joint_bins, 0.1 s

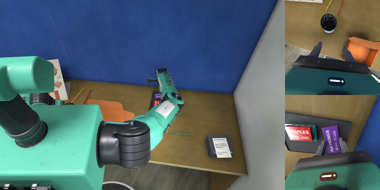R joints 54 26 -59 35 60 -72 -91, 728 -393 21, 0 -1 -100, 99 13 0, 44. L joints 58 53 -80 137 43 -90 81, 443 193 241, 37 0 -93, 0 -100 0, 70. Torso joints 752. Base. Camera -195 -303 1094, 65 3 -76, 1 -100 -4

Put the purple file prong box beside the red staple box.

128 128 128 128 128 127 129 94 128 128 128 128 128 128 128 163 128 128 128 128
